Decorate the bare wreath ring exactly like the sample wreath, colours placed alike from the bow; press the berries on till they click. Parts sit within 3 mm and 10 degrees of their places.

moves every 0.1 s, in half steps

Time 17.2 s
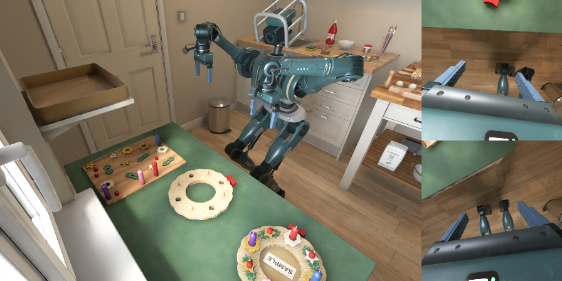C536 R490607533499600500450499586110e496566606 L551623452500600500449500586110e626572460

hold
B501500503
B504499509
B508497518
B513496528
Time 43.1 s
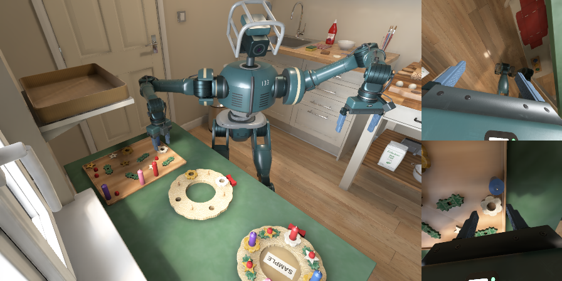C536 R440669473500600500563500578062e415620543 L634623433500600500400500498110e665572502

hold
hold
R498506502
R498514502500502500500
R498520502
R498520502
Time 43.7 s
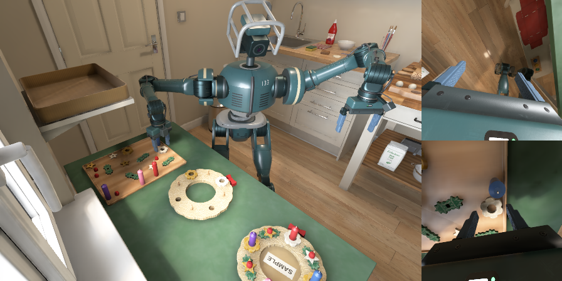C536 R440672473500600500564500577062e415620544 L634623433500600500400500498110e665572502

R498516500
R500512500
R500506500
hold
hold
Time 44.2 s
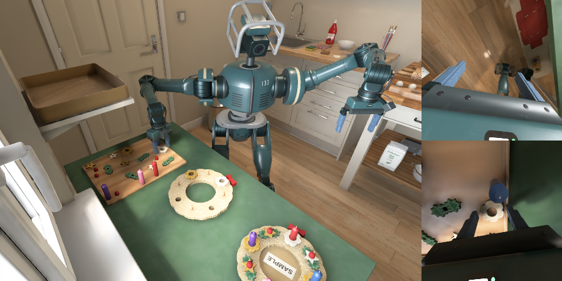C536 R440675473500600500564500577062e415620544 L634623433500600500400500498110e665572502

R500500500500500500480
hold
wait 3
R500500500500500500492
hold
hold
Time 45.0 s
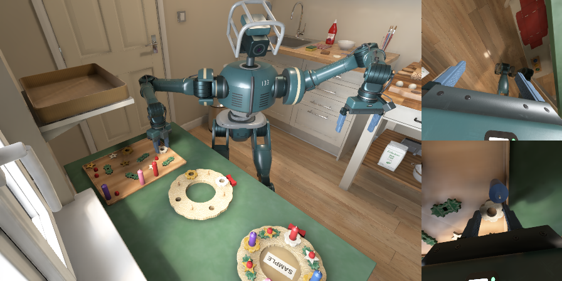C536 R439675473500600500564500577049e415620544 L634623433500600500400500498110e665572502

R500486498
R503474492
R511468471500502500500
R519468446500504500500
R529474424500508500500
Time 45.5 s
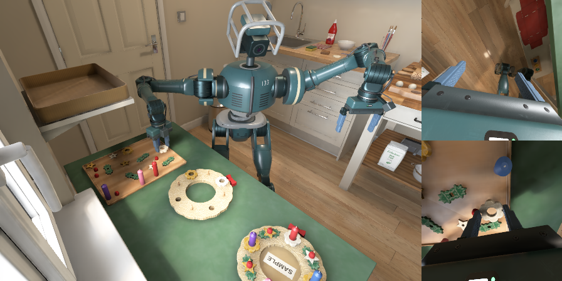C536 R442668465500600500566500575049e413618536 L634623433500600500400500498110e665572502

R534480412500512500500
R535484406500516500500
R536486404498516500500
R536488403498516500500
R536490403500518500500e523472396
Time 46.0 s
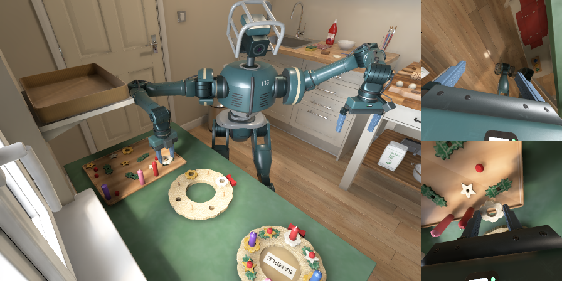C536 R452663439500600501576499565049e412612506 L634623433500600500400500498110e665572502

R536490403500518500500e528476399
R534490402498516502500e536480404
R535496406498516502500e541484411
R534496404498516500500e546482416
R534500404498516500500e552488419
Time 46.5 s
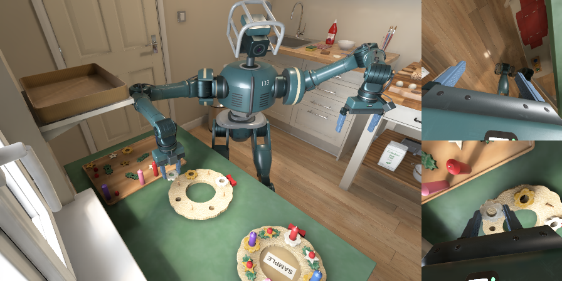C536 R462661413500600501585500552049e422607480 L634623433500600500400500498110e665572502

R533504406498516500500
R532512416498512500500
R525518431500508500500
R515522458
R505522479
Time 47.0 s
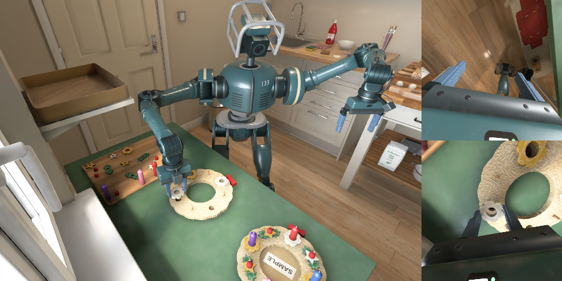C536 R469665395500600501589499545049e436607464 L634623433500600500400500498110e665572502

hold
R500504500
R500502502
hold
hold
hold
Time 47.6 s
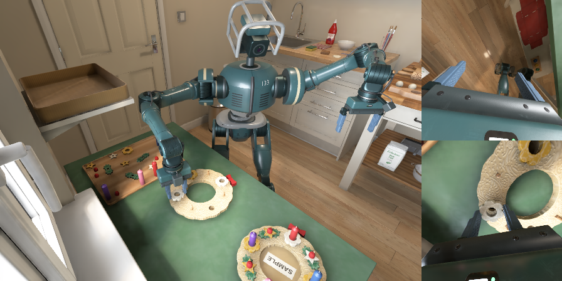C536 R469666395500600500589500545049e437608463 L634623433500600500400500498110e665572502

hold
R500506500
R502514498
R502518498
R500518498
R500514500
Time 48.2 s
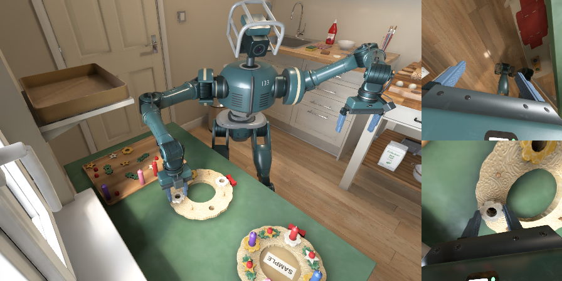C536 R469670395500600500589500545049e437609463 L634623433500600500400500498110e665572502

R500508500
R500504500
hold
hold
R500502500500500502510
hold
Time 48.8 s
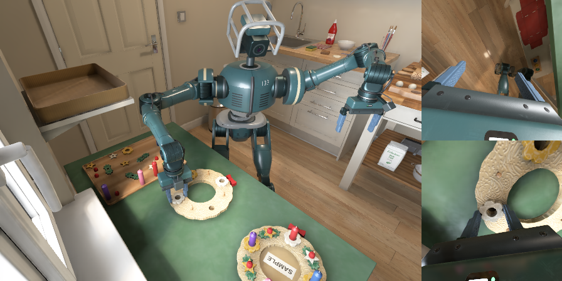C536 R469671395500600500589500545055e437610462 L634623433500600500400500498110e665572502

hold
hold
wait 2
R499486504500500500503
R496470512
R486468538
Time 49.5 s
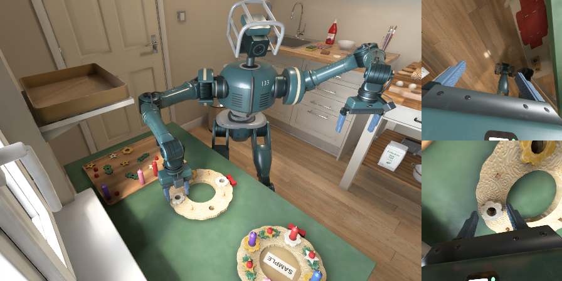C536 R469668396499600500589500545062e436608463 L634623433500600500400500498110e665572502

R475474567500498498500
R460486587500496498500
R449496591500494500500
R437502589500494500500
R429502586500492500500
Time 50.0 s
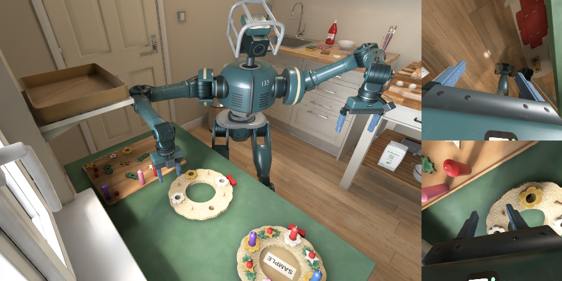C536 R457665417500600499587501548062e421609483 L634623433500600500400500498110e665572502

R424500583502492500500
R421500576502494500500
R417502576502494500500
R417502574502492500500
R417502572500492500500
